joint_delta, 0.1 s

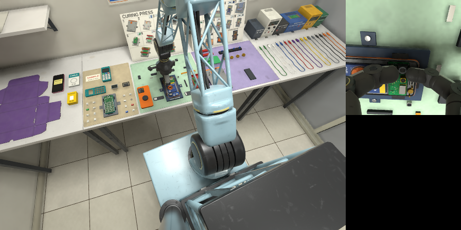R joints 7 40 3 115 -5 26 7, 648 -45 23, 0 0 -100, 99 -12 0, 9, tips 0 -19 156, 30 108 170, 0 14 158, -30 100 174. Torso joints 501. Base. Camera -1 178 831, 42 -18 -89, -39 -92 0

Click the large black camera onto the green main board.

R521488503496499516483505t500497500i500504497m500503500r500505497 B500500500
